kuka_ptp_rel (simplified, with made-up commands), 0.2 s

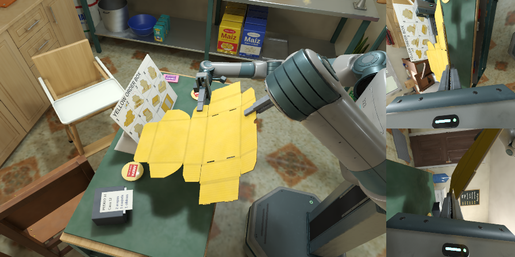R joints 47 34 -43 73 140 -74 19, 653 -101 209, -11 99 0, 23 2 97, 2. L joints 129 3 -103 132 85 -83 -136, 465 -27 326, 61 8 -79, -78 -9 -62, 3. Torso joints 737. Base. Camera 524 606 1004, 13 -60 -79, -97 -24 2

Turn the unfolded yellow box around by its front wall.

R: PTP_REL {A1 -0.25, A2 -0.86, A3 2.37, A4 0.31, A5 -2.05, A6 -1.05, A7 -8.77}
R: GRIP(0.3)
L: GRIP(0.2)
